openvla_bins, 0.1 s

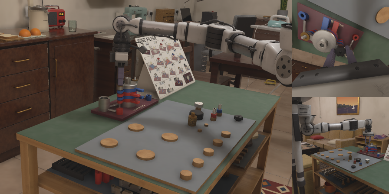R -101 -64 1380, -6 95 30, 7 31 -95, 33. Base. Camera 497, 6 -95 -31

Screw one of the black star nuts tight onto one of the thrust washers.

128 128 128 128 128 128 0 128 128 128
